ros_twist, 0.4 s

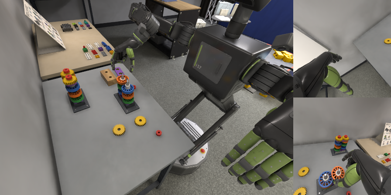R 452 -195 197, 25 32 -91, 77 -63 -1, 45, tips 15 6 125, 15 88 125, 7 43 74, -10 41 66, -21 40 59. L 417 326 309, 0 0 -100, -100 0 0, 96, tips 15 12 123, 21 -106 124, 4 -106 125, -13 -107 122, -28 -104 102. Base. Camera 669 310 565, -42 -57 -71, -84 53 7

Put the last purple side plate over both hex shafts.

right_twist: {linear: {x: -0.021, y: -0.060, z: 0.042}, angular: {x: 0.00, y: 0.00, z: 0.00}}
right_gripper: {position: 0.045}
right_thumb: {thumb_x: 0.000, thumb_y: 0.000, thumb_z: 0.000}
right_index: {index_x: 0.000, index_y: 0.000, index_z: 0.000}
right_middle: {middle_x: 0.000, middle_y: 0.000, middle_z: 0.000}
right_ring: {ring_x: 0.000, ring_y: 0.000, ring_z: 0.000}
right_little: {little_x: 0.001, little_y: -0.003, little_z: 0.000}
left_twist: {linear: {x: -0.001, y: 0.000, z: 0.000}, angular: {x: 0.00, y: 0.00, z: 0.00}}
left_gripper: {position: 0.096}
left_thumb: {thumb_x: 0.000, thumb_y: 0.000, thumb_z: 0.000}
left_index: {index_x: 0.000, index_y: 0.000, index_z: 0.000}
left_middle: {middle_x: 0.000, middle_y: 0.000, middle_z: 0.000}
left_ring: {ring_x: 0.000, ring_y: 0.000, ring_z: 0.000}
left_little: {little_x: 0.000, little_y: 0.000, little_z: 0.000}
cmd_vel: {linear: {x: 0.000, y: 0.000}, angular: {z: 0.000}}
